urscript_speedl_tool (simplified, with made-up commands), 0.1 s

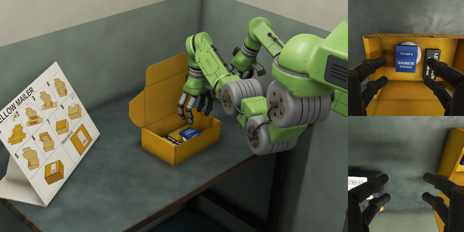R 245 914 1810, -24 94 24, -70 0 -71, 54, tips 19 -35 147, 18 35 147, -18 35 147, -18 -35 146. L 105 958 1664, 0 100 1, -71 0 -71, 63, tips 18 40 147, 18 -39 147, -18 -39 146, -18 40 147. Base. Camera 1876, 2 50 86, 100 -3 0

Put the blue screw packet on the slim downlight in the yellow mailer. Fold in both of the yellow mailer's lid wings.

right: speedl(in_tool([0.000, 0.000, 0.000, 0.00, 0.00, 0.00]), a=5)
right: rq_move(145)
right: set_thumb([0.000, 0.000, 0.000])
right: set_index([0.000, 0.000, 0.000])
right: set_middle([0.000, 0.000, 0.000])
right: set_ring([0.000, 0.000, 0.000])
left: speedl(in_tool([0.006, -0.005, -0.004, 0.00, 0.00, 0.00]), a=5)
left: rq_move(112)
left: set_thumb([0.000, 0.000, 0.000])
left: set_index([0.000, 0.000, 0.000])
left: set_middle([0.000, 0.000, 0.000])
left: set_ring([0.000, 0.000, 0.000])
set_base([0.000, 0.000, 0.00])
